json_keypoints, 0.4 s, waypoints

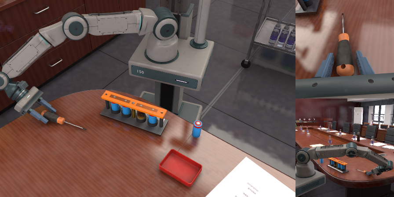R 547 -323 781, 2 80 -59, 100 -3 -1, 47. Camera 1170 320 1682, -67 -23 -71, -33 94 0
{"arm": {"points": [544.4, -419.8, 851.8, 513.1, -322.2, 780.9, 580.0, -324.3, 780.2]}}

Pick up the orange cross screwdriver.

{"arm": {"points": [544.8, -418.5, 850.7, 516.7, -321.2, 779.6, 577.6, -323.1, 779.0]}}
